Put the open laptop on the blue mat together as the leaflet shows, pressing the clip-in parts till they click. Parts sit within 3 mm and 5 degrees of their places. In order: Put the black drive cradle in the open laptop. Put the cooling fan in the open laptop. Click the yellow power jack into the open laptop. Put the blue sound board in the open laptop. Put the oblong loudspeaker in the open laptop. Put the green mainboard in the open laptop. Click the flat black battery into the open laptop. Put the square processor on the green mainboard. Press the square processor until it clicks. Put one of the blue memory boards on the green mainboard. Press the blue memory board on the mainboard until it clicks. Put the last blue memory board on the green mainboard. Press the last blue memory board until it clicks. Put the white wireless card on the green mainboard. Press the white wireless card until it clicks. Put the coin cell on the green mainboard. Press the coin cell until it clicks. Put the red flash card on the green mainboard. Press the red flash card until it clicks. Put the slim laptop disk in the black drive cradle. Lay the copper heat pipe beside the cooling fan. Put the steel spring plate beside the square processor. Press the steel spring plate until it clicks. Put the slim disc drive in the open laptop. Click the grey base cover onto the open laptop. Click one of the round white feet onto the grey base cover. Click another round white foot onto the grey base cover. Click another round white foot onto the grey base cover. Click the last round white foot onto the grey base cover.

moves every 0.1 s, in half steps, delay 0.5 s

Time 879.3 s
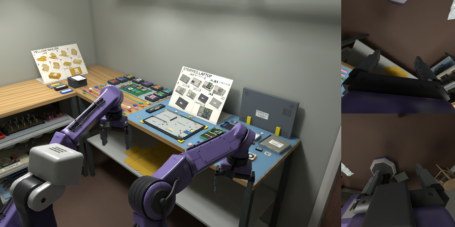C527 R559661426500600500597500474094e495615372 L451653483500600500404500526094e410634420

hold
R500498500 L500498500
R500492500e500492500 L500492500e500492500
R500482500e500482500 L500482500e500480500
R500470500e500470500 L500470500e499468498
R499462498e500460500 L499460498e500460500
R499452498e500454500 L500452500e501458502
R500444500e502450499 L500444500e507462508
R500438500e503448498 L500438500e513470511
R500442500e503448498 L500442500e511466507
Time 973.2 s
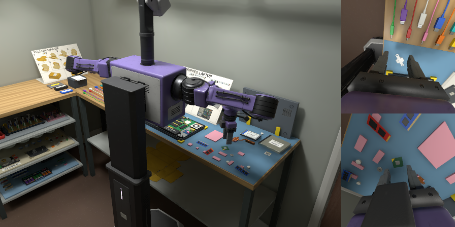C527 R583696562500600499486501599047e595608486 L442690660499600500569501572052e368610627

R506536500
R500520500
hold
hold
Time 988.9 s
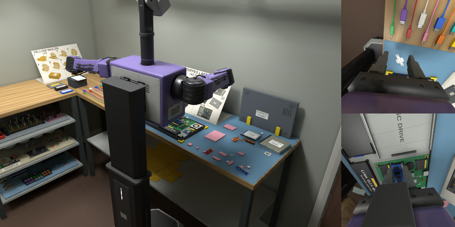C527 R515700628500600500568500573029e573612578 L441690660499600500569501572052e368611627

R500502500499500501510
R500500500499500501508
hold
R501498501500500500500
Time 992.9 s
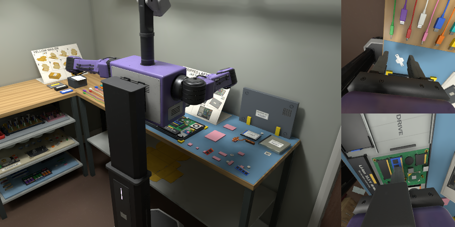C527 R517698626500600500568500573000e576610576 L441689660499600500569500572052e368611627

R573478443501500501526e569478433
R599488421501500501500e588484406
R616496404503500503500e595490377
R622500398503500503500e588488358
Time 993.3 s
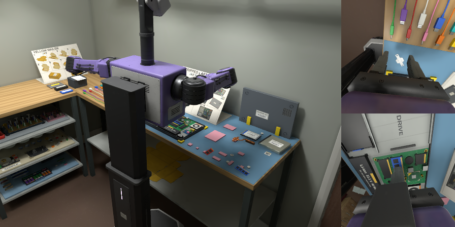C527 R517698626500600499568500573000e576610576 L442690660499600500569501572052e368611627

R616500393504500504500e576494343
R610500387503500503500e559496331 Le500500500
R602500378503500503500e544500315
R595500374503502503500e522506305
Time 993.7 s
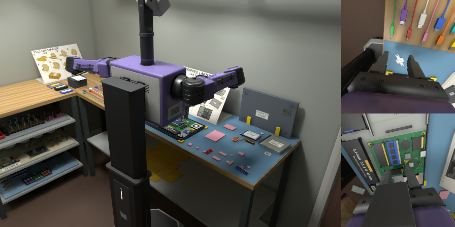C527 R530694616499600501568500573041e591606561 L441690660499600500569500572052e368611627

R588502367504502504500
R581502363504500504500
R575502360504500504500
R570502360503500503500
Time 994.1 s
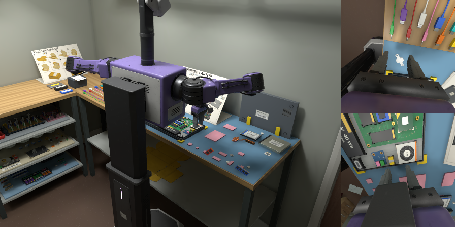C527 R548694599496600504568500573041e601605539 L442690660499600500569501572052e368611627

R567502357503500503500
R564502354503500503500e345528330
R563502352503500503500
R560502349503500503500
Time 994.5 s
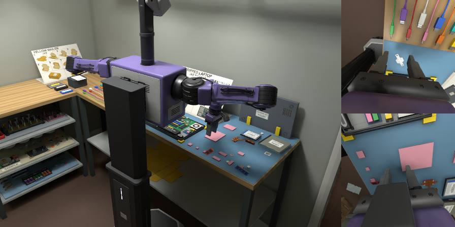C527 R565694577494600507569499572041e601607502 L442690660499600500569501572052e368610627

R557500352
R553500356500500503500
R544500379500502503500
R534502409e432502482
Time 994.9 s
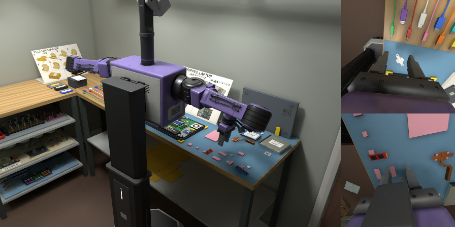C527 R578694548491599511569498572041e573613460 L442690660499600500569501572052e368610627

R521502447500500500500e461504491
hold
hold
hold
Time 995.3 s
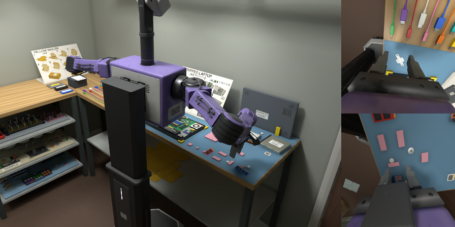C527 R587694526490599513569498572041e553613450 L441689660499600500569500572052e368610627

hold
hold
hold
R504516496499500501500
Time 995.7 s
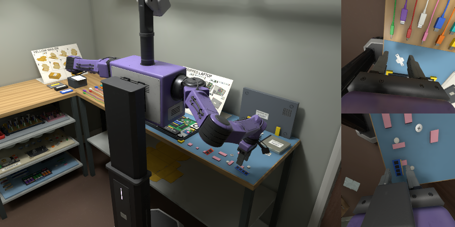C527 R591694514489598514569498572041e544613448 L442689660499600500569500572052e368610627

R507534493
R507548490496500501500
R506552492
R503544494
R501534499
R500518500
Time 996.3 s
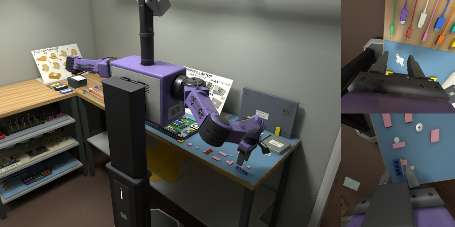C527 R592695514489598513569498572041e544613448 L442690660499600500569500572052e368610627

R500508500
hold
hold
R500502500499500501481
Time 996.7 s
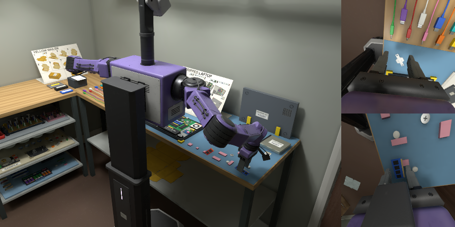C527 R593704512488599511569500572041e549615449 L442689660499600500569501572052e368610627

hold
hold
hold
hold
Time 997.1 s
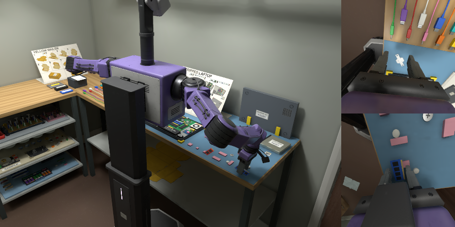C527 R593706512488599511569500572041e549615450 L441690660499600500569500572052e368610627

hold
R499474501500500500490e489496497
R494448511e483490494
R480434548e503488500
R463442589499500499500
R450460624497500497500
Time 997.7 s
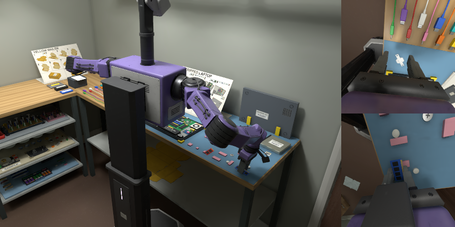C527 R593706512488599511569500572029e549615450 L441690660499600500569500572052e368610627

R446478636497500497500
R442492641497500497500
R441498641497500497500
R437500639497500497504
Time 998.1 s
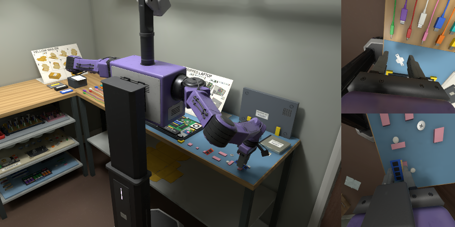C527 R591698517488599511569500572029e548614449 L442689659499600500569500572052e368610627

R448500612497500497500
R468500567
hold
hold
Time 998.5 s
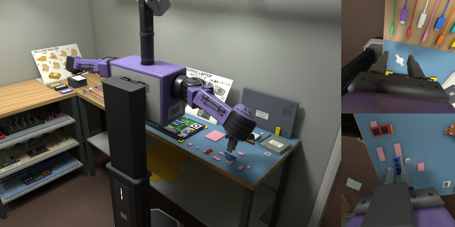C527 R580694544491599508569501572019e573612461 L442689660499600500569501572052e368610627

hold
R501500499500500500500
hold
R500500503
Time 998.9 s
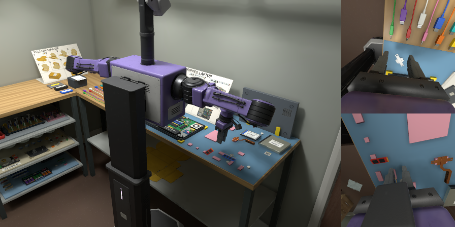C527 R573694559492600506569501572023e589610476 L442690660499600500569501572052e368610627

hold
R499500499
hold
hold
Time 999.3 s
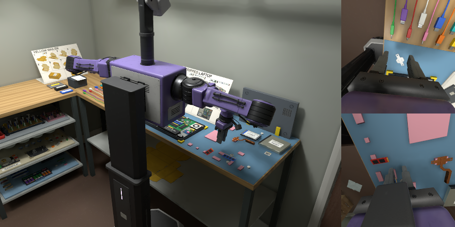C527 R573694558492599507569501572023e589610477 L442689659499600500569500572052e368610627

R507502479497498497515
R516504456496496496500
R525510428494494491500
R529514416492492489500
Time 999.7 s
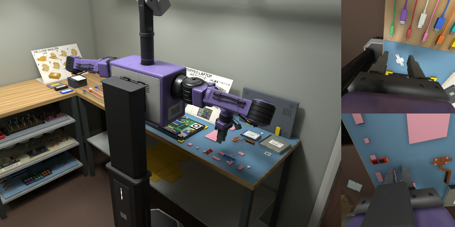C527 R573694558492599506569501572023e590610477 L442689660499600500569500572052e368610627

R527520421492492489500
R519520439492494491500
R512516466496496496500
hold
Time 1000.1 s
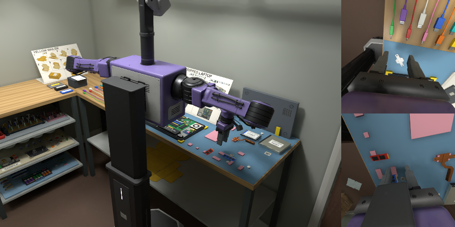C527 R575694554494600505568501573038e587611474 L442690660499600500569501572052e368610627

R501502496
hold
hold
hold
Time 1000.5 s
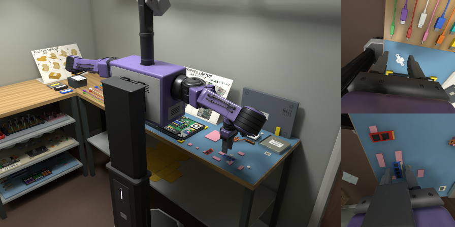C527 R579697541500600500565500576038e577612463 L441689659499600500569500572052e368610627

hold
hold
R506518497500502500500
R510534496
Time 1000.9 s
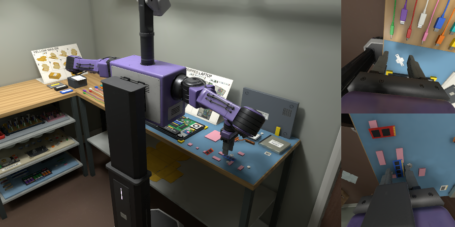C527 R579698540500600500565500576038e575612462 L442690660499600500569501572052e368610627

R510544496
R504538499
R501522499
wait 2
R499500499
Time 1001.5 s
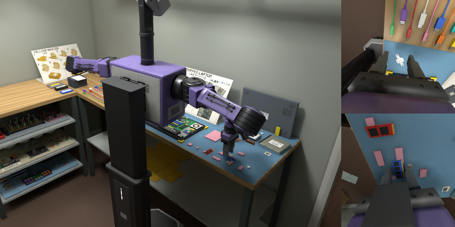C527 R580702539500600500565500576038e576612463 L441690660499600500569500572052e368610627

hold
R500502500500500500485
hold
hold
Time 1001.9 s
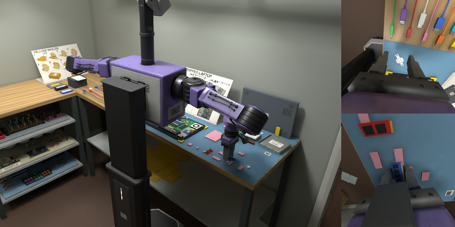C527 R581706539500600500565500576038e578612465 L442690660499600500569501572052e368610627

hold
hold
hold
R500474503500500500490
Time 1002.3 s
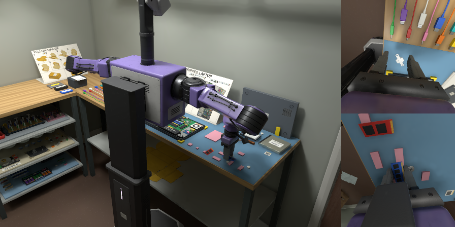C527 R581706539500600500565500576029e578612465 L442690660499600500569501572052e368610627

R497448511
R481438546
R462448587500502500500
R446470619
R437486631
R423498628500502500500
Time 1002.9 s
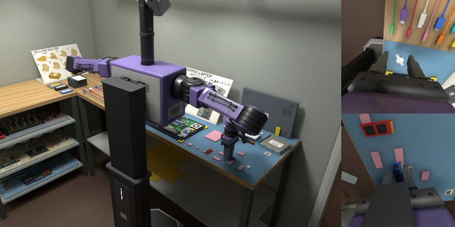C527 R581703539500600500565500576029e578612464 L442690660499600500569501572052e368610627

R411500620e574478696
R399500612501502501500e545488696
R395500607501502501500e519496691
R392500607e498500684
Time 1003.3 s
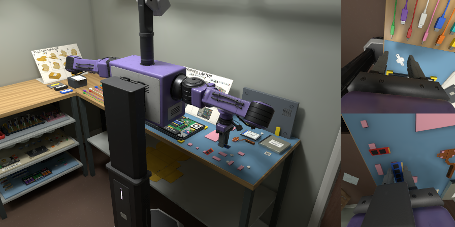C527 R573695557500600500566500575029e593610482 L442689660499600500569500572052e368610627

R391500606501502501500e478506675
R388500603503504503500
R387502602
R385502600e432512642
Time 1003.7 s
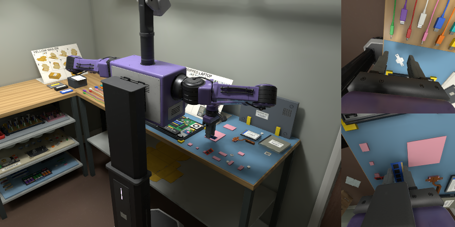C527 R556695578501600499567500574029e603606518 L441690660499600500569501572052e368610627

R388502600501502501500e423516628
R390506599e415524613
R395510593e410528599
R416520574
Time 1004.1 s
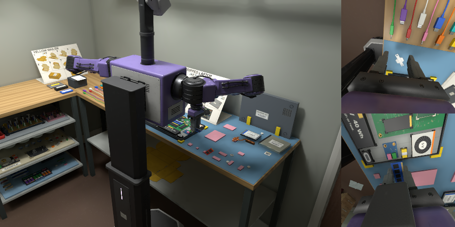C527 R537695596500600500568500573029e597607549 L442690660499600500569501572052e369610627

R443526553
R471522528
hold
R500504503
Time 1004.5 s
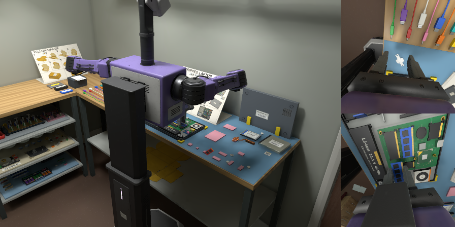C527 R520696612500600499569500573029e586609566 L441690660499600500569501572052e368611627

hold
hold
hold
hold
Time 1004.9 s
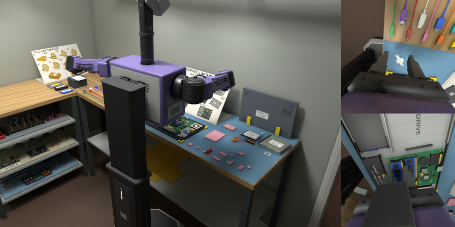C527 R509699621500600500569500573029e574614577 L441690660499600500569501572052e368610627

hold
hold
hold
R500502500501500501500
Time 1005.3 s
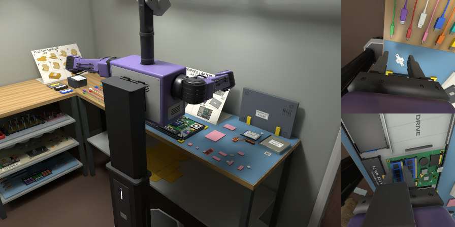C527 R509700621500600500569500573029e574614577 L441690660499600500569501572052e368610627

R500504500500500503500
R500506497
R501506499
R500506500
R500506500
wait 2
